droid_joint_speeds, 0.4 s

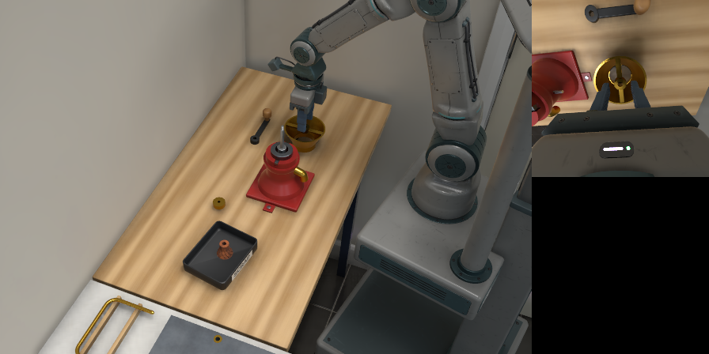R joints -12 10 -8 127 2 43 -10, 431 30 80, 0 0 -100, 21 -98 0, 38. Torso joints 418. Camera -198 1104 1194, 39 -56 -73, -82 -57 0

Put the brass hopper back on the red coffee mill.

[0.01, 0.09, 0.01, 0.05, 0.02, -0.14, -0.02, 0.65, 0.000]
